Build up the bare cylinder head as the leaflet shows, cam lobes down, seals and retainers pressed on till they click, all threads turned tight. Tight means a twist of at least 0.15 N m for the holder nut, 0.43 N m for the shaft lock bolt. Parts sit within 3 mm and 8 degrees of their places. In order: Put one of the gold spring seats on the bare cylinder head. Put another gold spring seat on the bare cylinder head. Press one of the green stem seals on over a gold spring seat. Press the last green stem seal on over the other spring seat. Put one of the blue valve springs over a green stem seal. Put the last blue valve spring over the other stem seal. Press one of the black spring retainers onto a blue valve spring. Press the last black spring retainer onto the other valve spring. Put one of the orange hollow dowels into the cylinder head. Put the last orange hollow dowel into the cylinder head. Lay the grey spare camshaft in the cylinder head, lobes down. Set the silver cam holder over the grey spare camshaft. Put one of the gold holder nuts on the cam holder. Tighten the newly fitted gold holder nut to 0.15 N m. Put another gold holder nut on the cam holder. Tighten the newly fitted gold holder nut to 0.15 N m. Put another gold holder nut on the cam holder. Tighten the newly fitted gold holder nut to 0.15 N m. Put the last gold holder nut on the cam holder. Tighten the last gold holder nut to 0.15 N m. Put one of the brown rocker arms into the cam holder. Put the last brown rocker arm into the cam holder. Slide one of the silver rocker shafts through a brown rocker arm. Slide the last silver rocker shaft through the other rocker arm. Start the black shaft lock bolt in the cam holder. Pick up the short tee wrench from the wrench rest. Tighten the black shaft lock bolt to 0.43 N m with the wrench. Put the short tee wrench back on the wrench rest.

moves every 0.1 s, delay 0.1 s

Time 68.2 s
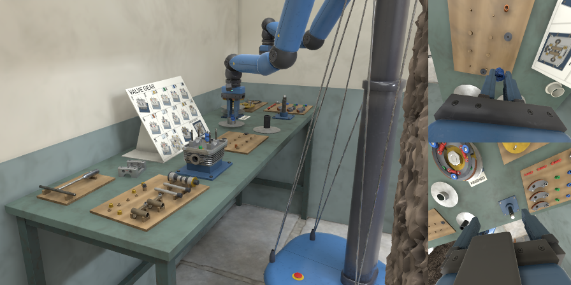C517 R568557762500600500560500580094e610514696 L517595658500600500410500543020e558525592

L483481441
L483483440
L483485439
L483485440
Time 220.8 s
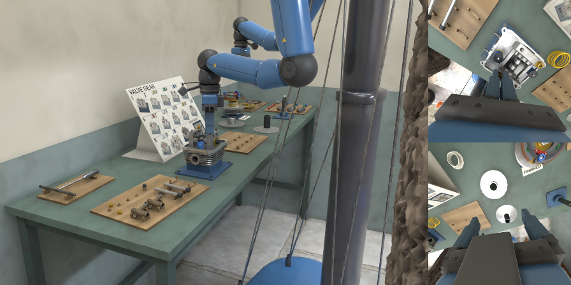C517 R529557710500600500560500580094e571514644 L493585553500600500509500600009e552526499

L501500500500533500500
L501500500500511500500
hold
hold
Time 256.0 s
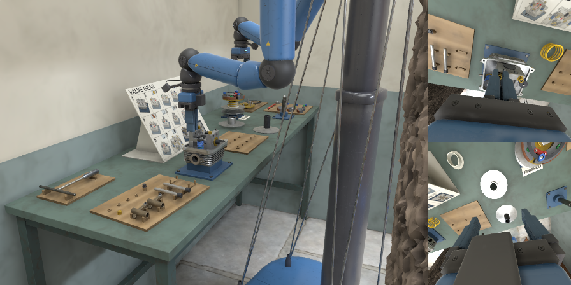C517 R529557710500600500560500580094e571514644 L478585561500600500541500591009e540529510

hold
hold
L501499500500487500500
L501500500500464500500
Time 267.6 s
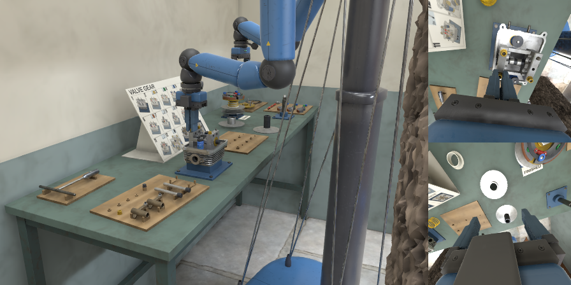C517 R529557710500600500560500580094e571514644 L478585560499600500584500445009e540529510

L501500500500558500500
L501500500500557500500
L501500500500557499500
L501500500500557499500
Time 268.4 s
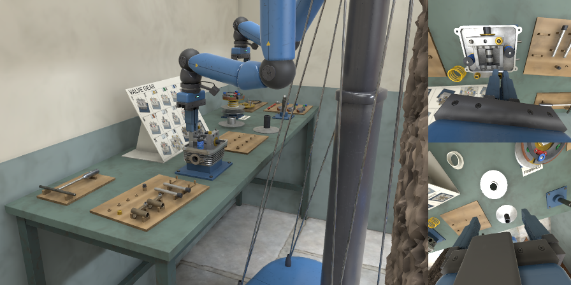C517 R529557710500600500560500580094e571514644 L478585561500600500431500428009e540529510

L501500499500557500500
L501500499499557500500
L501500499499557500500
L501500499500557500500
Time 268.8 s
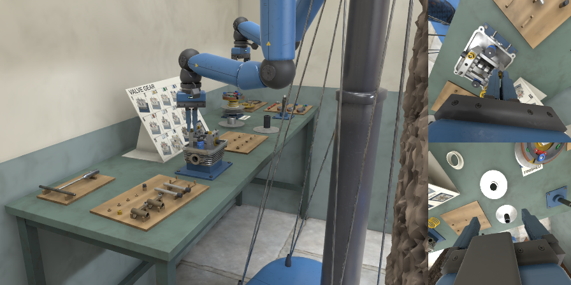C517 R529557710500600500560500580094e571514644 L478585561500600500400500507009e540529510

L501500499500556500500
L500500499500556500500
L500500499500557500500
L500500499500557500500
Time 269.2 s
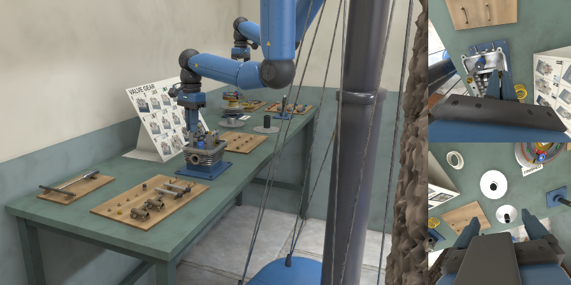C517 R529557710500600500560500580094e571514644 L478585561500600500441500580009e540529510

L500500499500557500500
L500500500500557500500
L500500500500544500500
L500500500500520500500
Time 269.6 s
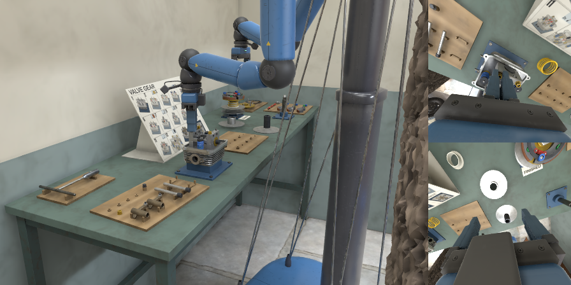C517 R529557710500600500560500580094e571514644 L478585561500600500524500597009e540529510

L500500500500505500500
hold
hold
L500500500500500500510
L500500500500500500505
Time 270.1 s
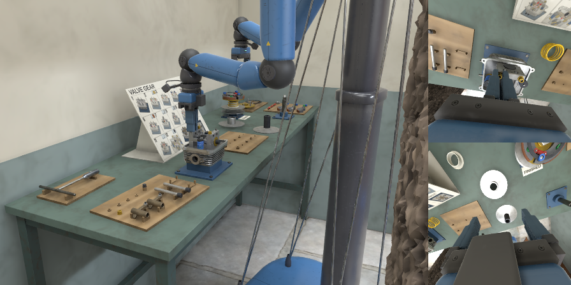C517 R529557710500600500560500580094e571514644 L478585561500600500541500591009e540529510

hold
hold
L500500500500486500500
L500500500500463500500
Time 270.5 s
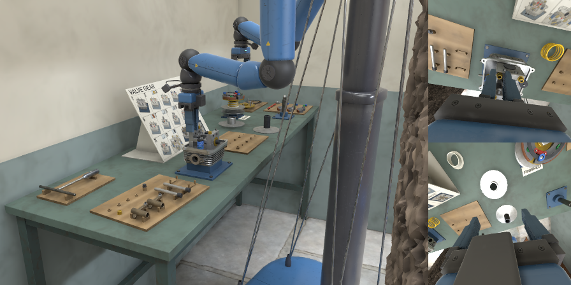C517 R529557710500600500560500580094e571514644 L478585561500600500539500592014e540529510

L500500500500449500500
L500499499500444500500
L500499499500443500500
L501500500500443500500
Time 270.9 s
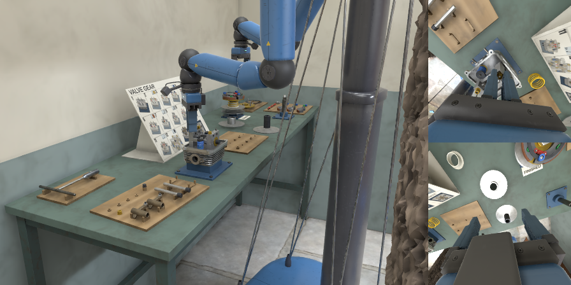C517 R529557710500600500560500580094e571514644 L478585560500600500463500593014e540529510

L501500500500443500500
L500500500500444500500
L500500500500444500500
L500500500500443500500
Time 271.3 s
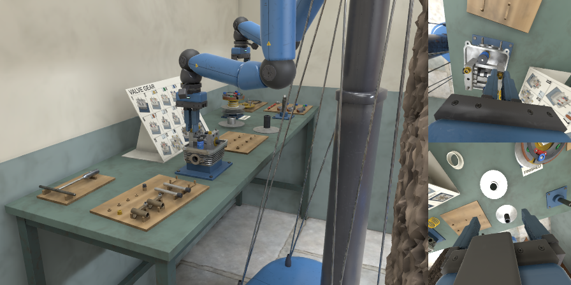C517 R529557710500600500560500580094e571514644 L478585560500600500405500532014e540529510

L500499500500443500500
L500499500500443500500
L500500500500443500500
L500500500500443500500
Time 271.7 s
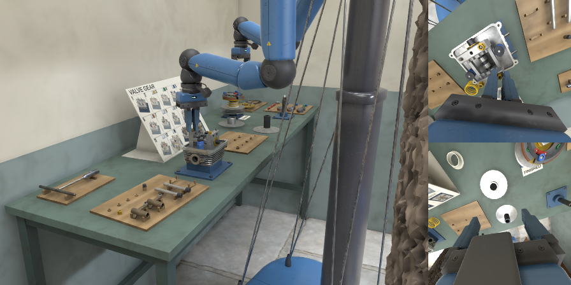C517 R529557710500600500560500580094e571514644 L478585561500600500421500438014e540529510

L500500500500444499500
L500500500500443499500
L500500500500443500500
L500499500500443500500
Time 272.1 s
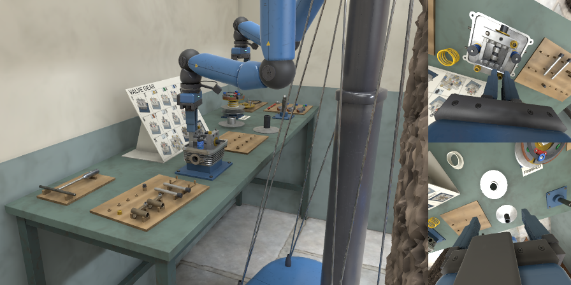C517 R529557710500600500560500580094e571514644 L478585561500600500486500401014e540529510

L500499499500443500500
L500500500500443500500
L501500500500443500500
L500500500500444500500
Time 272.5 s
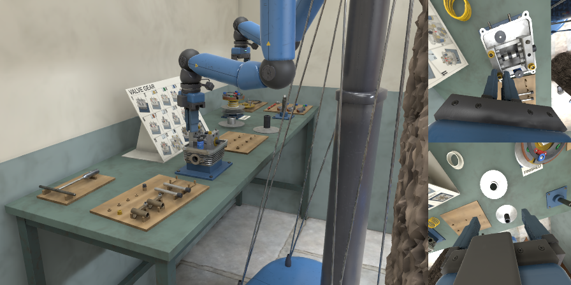C517 R529557710500600500560500580094e571514644 L478585561500600500567500425014e540529510

L500500500500443500500
L500500500500443500500
L500499500500456500500
L500499500500480500500
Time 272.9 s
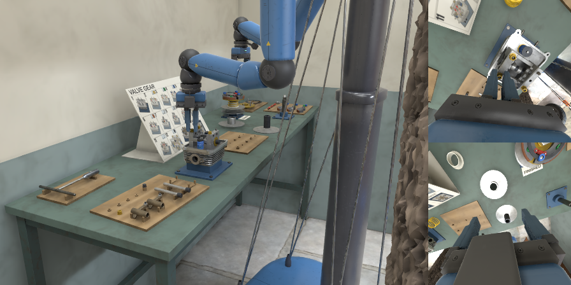C517 R529557710500600500560500580094e571514644 L478585561500600500600500500014e540529510

L500500500500495500500
hold
hold
L500500500500501500486
hold
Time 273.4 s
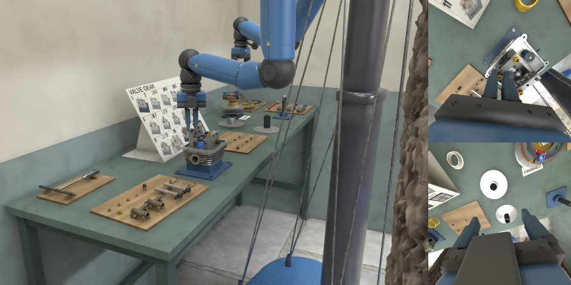C517 R529557710500600500560500580094e571514644 L478585561500600500599500511014e540529510

hold
hold
hold
hold
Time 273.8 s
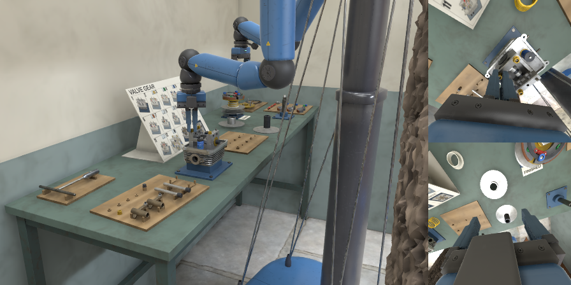C517 R529557710500600500560500580094e571514644 L478585561500600500600500510009e540529510

L501499499500513500500
L501499499500536500500
L501499499500551500500
L501499499500556500500
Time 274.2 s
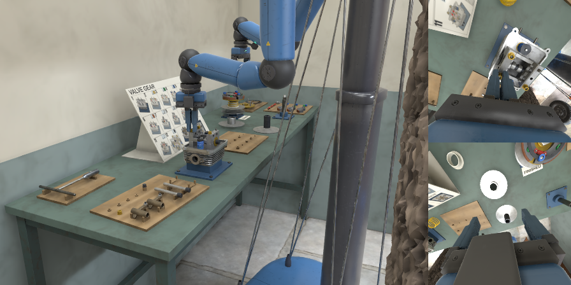C517 R529557710500600500560500580094e571514644 L478585561500600500597500474009e540529510

L501499499500557500500
L500499500500557500500
L500499500500557500500
L500500500500557500500
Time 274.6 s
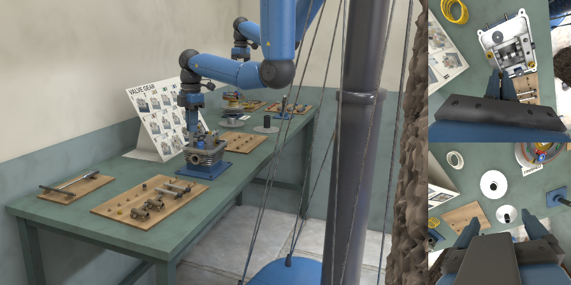C517 R529557710500600500560500580094e571514644 L478585561500600500542500409009e540529510

L500499500500556500500
L500499500500557500500
L500499500500557500500
L501499500500557500500
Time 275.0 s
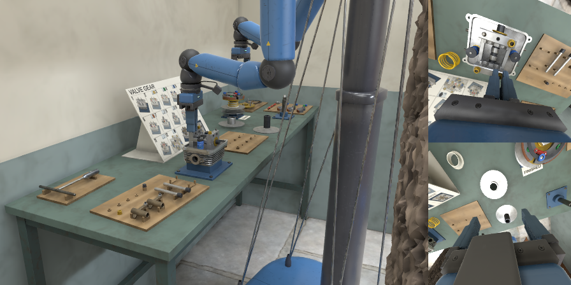C517 R529557710500600500560500580094e571514644 L478585561500600500458500409009e540529510

L501499500500557500500
L501499500500557500500
L501500500500557500500
L501500500500556500500
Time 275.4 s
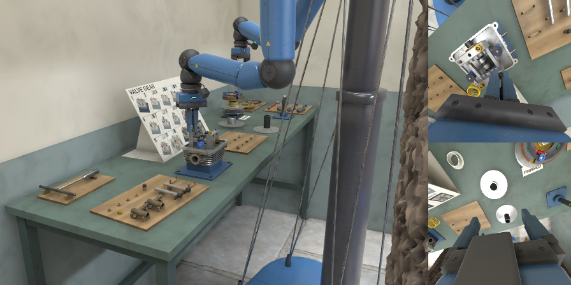C517 R529557710500600500560500580094e571514644 L478585561500600500403500474009e540529510

L501500500500556500500
L501499500500557500500
L501499500500557500500
L501499500500557500500
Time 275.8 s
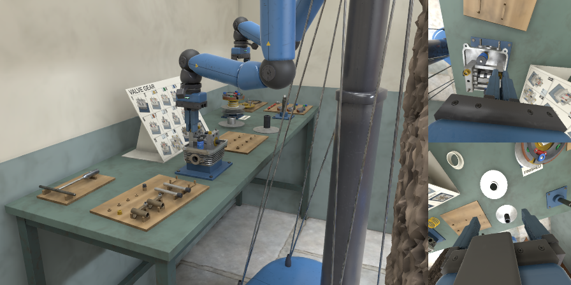C517 R529557710500600500560500580094e571514644 L478585561500600500418500557009e540529510

L501499500500557500500
L501500500500557500500
L501500500500557500500
L501499500500556500500
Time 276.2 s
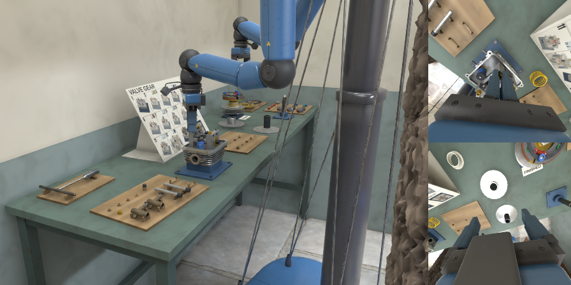C517 R529557710500600500560500580094e571514644 L478585561500600500491500600009e540529510

L501499500500544500500
L501499500500522500500
hold
hold
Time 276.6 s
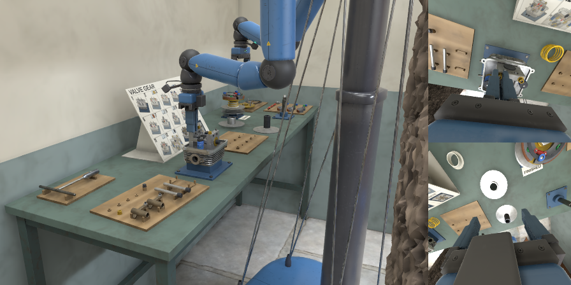C517 R529557710500600500560500580094e571514644 L478585561500600500540500592009e540529510

L501499500500501499510
L501499500500501499505
hold
L500500500500500500500
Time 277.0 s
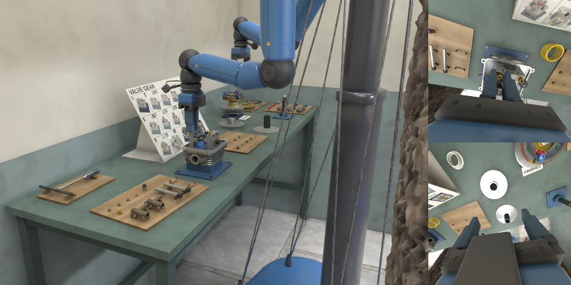C517 R529557710500600500560500580094e571514644 L478585561500600500541500591019e540529510

hold
hold
L500500499500497500500
L500500499500481500500
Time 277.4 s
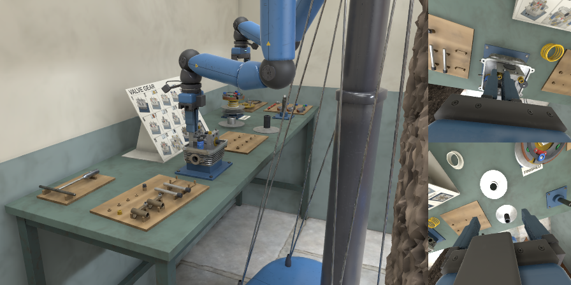C517 R529557710500600500560500580094e571514644 L478585561500600500540500592014e540529510

L500499500500463500500
L500499500500456500500
L500500500500455500500
L500500500500455500500
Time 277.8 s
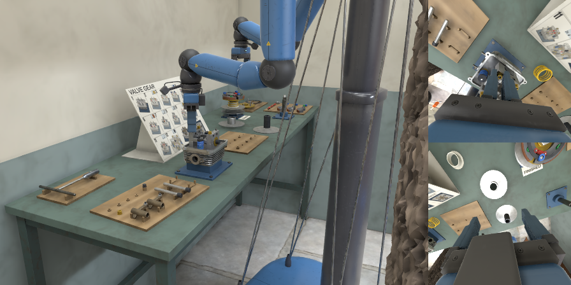C517 R529557710500600500560500580094e571514644 L478585561500600500487500599014e540529510

L501500500500458500500
L501500500500474500500
hold
L500499500500499500500
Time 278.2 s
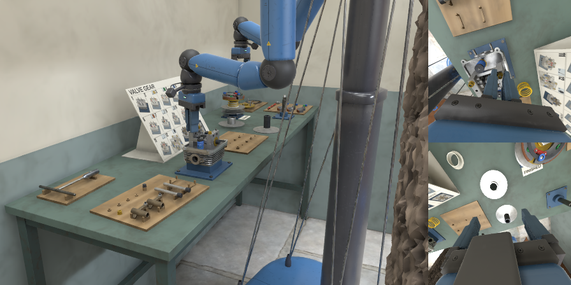C517 R529557710500600500560500580094e571514644 L478585561500600500442500581014e540529510

hold
L500500500500500500486
hold
hold
hold
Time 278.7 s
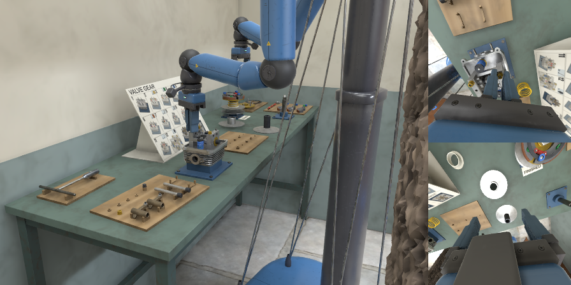C517 R529557710500600500560500580094e571514644 L478585561500600500441500581011e540529510

L500499499500504500500
L500499499500524500500
L500499499500541500500
L500499500500530500500
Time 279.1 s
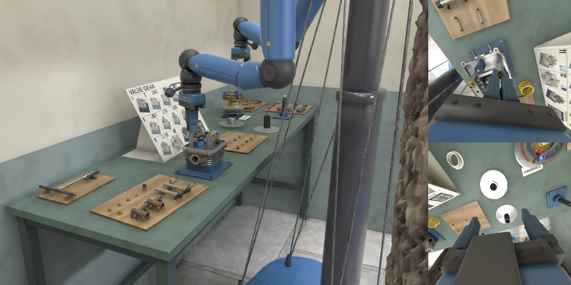C517 R529557710500600500560500580094e571514644 L478585561500600500454500589010e540529510

L501500500500511500500
hold
hold
L501500500500500500510
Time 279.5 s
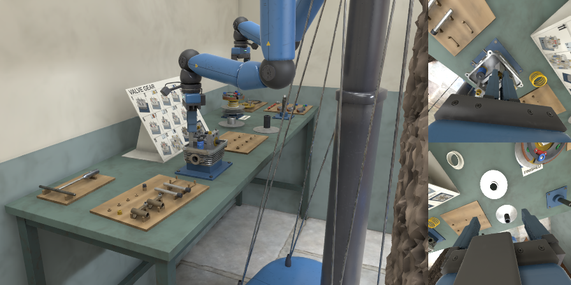C517 R529557710500600500560500580094e571514644 L478585561500600500479500598010e540529510

hold
hold
hold
L499495499
L498487497500498500500
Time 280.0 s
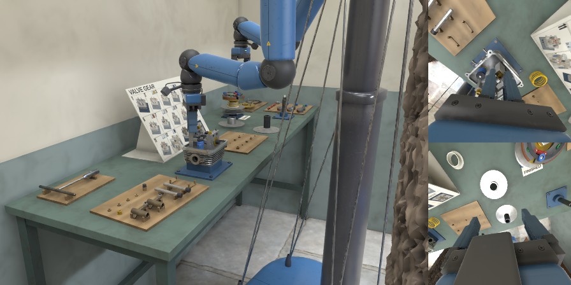C517 R529557710500600500560500580094e571514644 L478585561500600500479500598020e540529510

L495485491500493500500
L491491482500485500500
L486497471500476500500
L480502460500467500500
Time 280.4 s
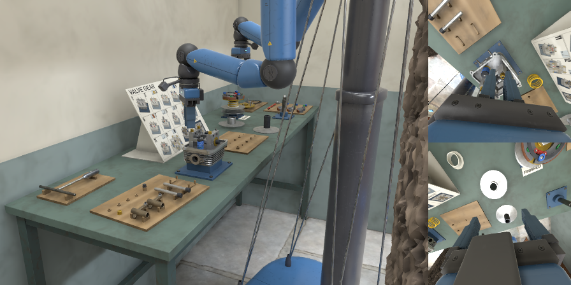C517 R529557710500600500560500580094e571514644 L476580556500600500468500595020e541529510

L476506453500460500500
L474511449499457500500
L474514448499457500500
L474516448499457500500
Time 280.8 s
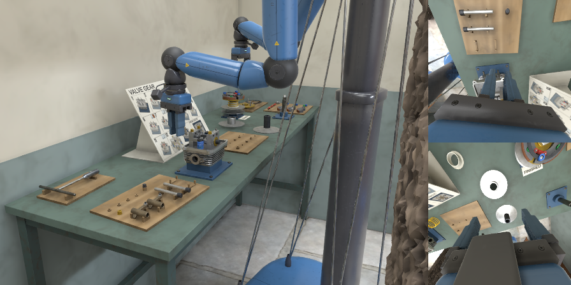C517 R529557710500600500560500580094e571514644 L466583537500600501421500562020e542529513

L474517448499457500500
L473517448499457500500
L473518448499457501500
L473518449499457501500
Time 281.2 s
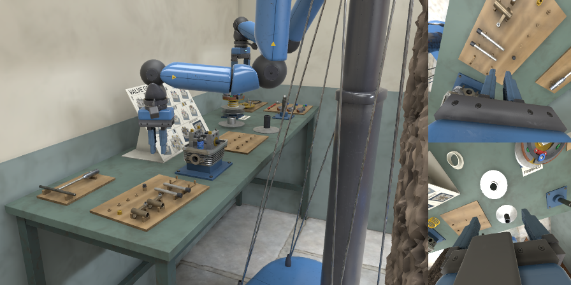C517 R529557710500600500560500580094e571514644 L454590514501600501400501500020e534529515

L473519449499457500500
L474520448499457500500
L475520451499459500500
L477520456499463500500
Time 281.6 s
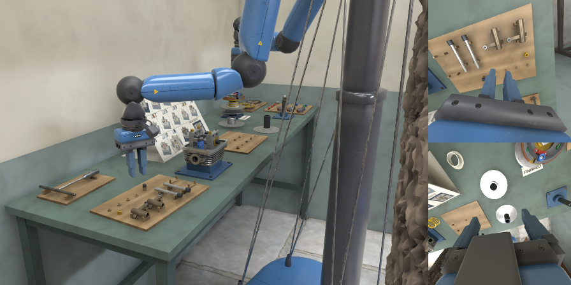C517 R529557710500600500560500580094e571514644 L442599491500600501421501439020e519528511

L483519467499472500500
L490518481499484500500
L495513492499493500500
L498506497
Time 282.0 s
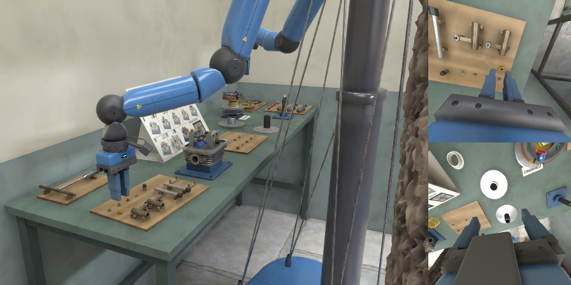C517 R529557709500600500560500580094e571514644 L435608477500600501453501412020e506524504

L500502499499499501500
hold
L500500500500500500500
hold
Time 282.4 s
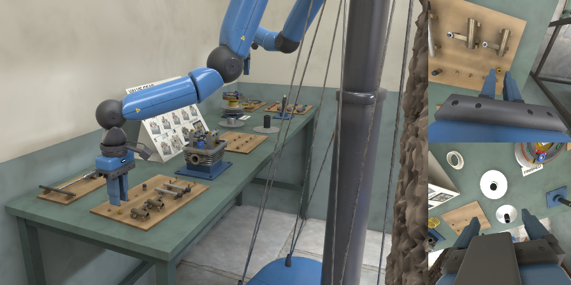C517 R529557710500600500560500580094e571514644 L434610476500600500455500410020e505524504

hold
hold
hold
L500510501
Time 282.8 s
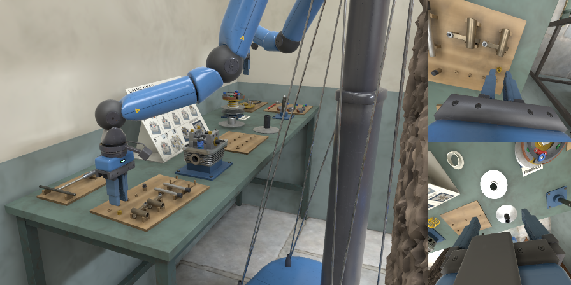C517 R529557710500600500560500580094e571514644 L434610476500600500455500411020e504524504

L500520501
L500519500
L499512500
L500506500
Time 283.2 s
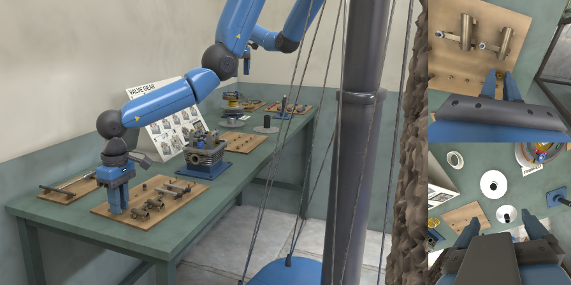C517 R529557710500600500560500580094e571514644 L434617476500600500455500411020e501522503

hold
hold
hold
L500500500500499500480
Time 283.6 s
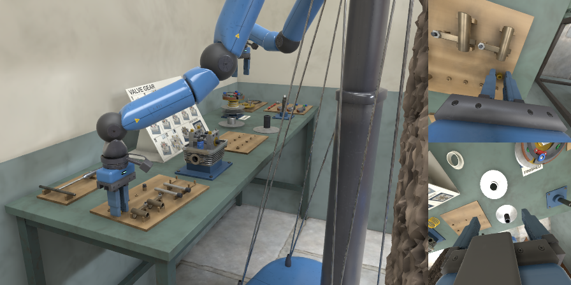C517 R529557710500600500560500580094e571514644 L434618476500600500455500411020e500522502

hold
hold
hold
hold
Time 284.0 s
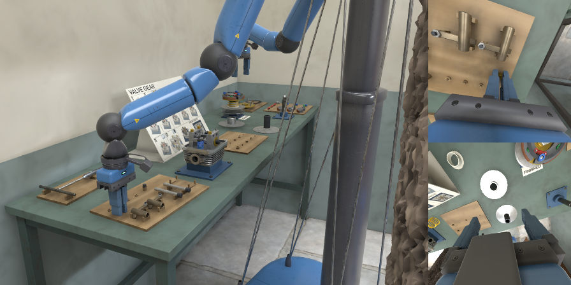C517 R529557710500600500560500580094e571514644 L434618476500600500456500410009e500522502

hold
L500497500
L500487500
L501476501
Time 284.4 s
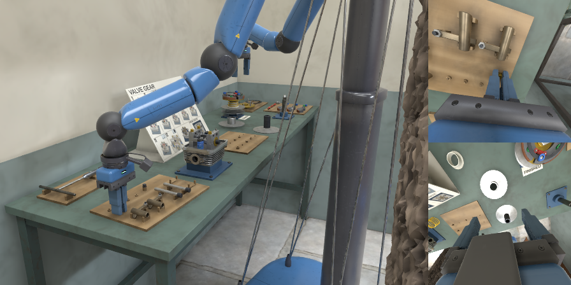C517 R529557710500600500560500580094e571514644 L434617476500600500456500410009e500522502

L503471504500497500500
L507471509500493500500
L514475518500486500500
L520480528501478500500
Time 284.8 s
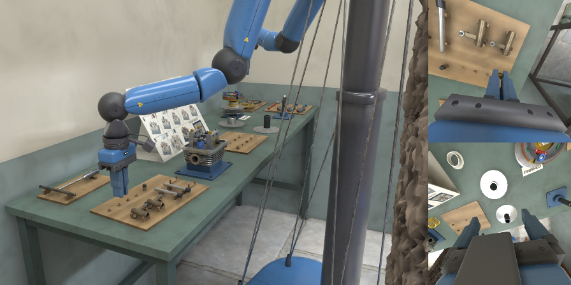C517 R529557710500600500560500580094e571514644 L436604479499600500463499407009e508525506

L526481537501470499500
L529480545500464499500
L527480550500461500500
L524481552501460500500
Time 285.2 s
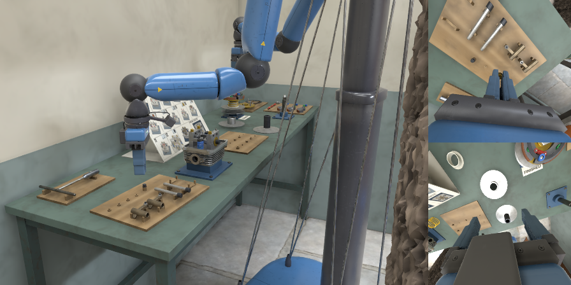C517 R529557710500600500560500580094e571514644 L448595496500600499510499401009e523529513

L520482552501460500500
L518482552501460500500
L523483551501460499500
L530484548501462499500
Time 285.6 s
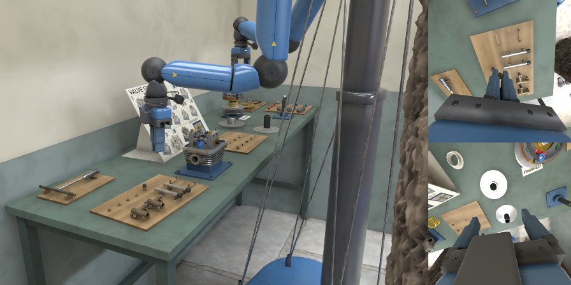C517 R529557710500600500560500580094e571514644 L457587519499600499565500424009e536529515

L538485542501465500500
L545487536501468500500
L547490535501469500500
L545493537501469500500
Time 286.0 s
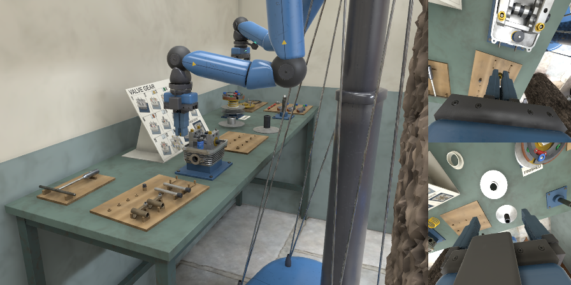C517 R529557710500600500560500580094e571514644 L474581537500600499594500467009e548528511

L539497539501468499500
L534499541501466499500
L530500539501467499500
L526501535501471499500
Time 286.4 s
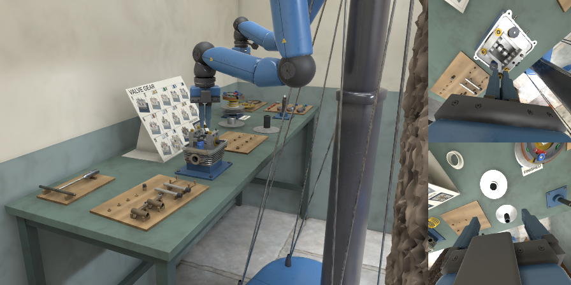C517 R529557710500600500560500580094e571514644 L491579554499600500599501515009e551527501

L520504528500478500500
L512508517500487500500
L506508508501494499500
L502505503501497500500
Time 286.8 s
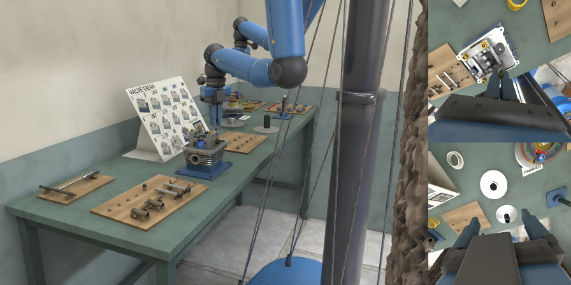C517 R529557710500600500560500580094e571514644 L498581564500600500591500542009e546527499

hold
hold
hold
hold
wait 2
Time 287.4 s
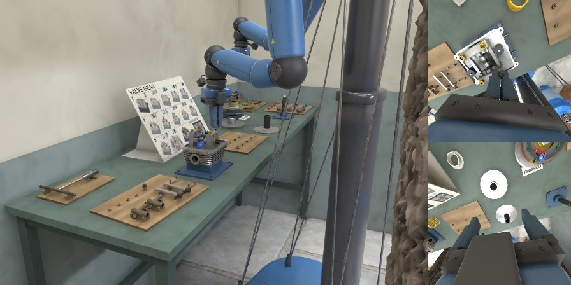C517 R529557710500600500560500580094e571514644 L499582564500600500590500543009e545527499

L500502500
L500504500
L500504500
L500503500500504500500
L500502500500523499500
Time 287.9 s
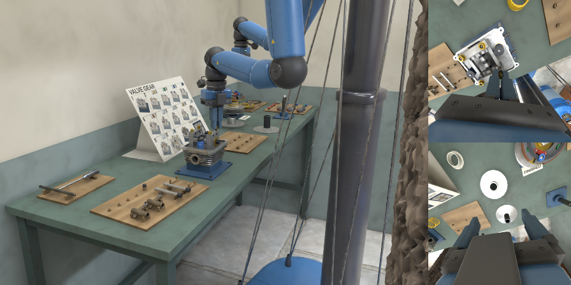C517 R529557710500600500560500580094e571514644 L499584564500600500590500543009e545527499

L500502500500543500500
L500502500500553500500
L500501500500555500500
L500501500500555500500
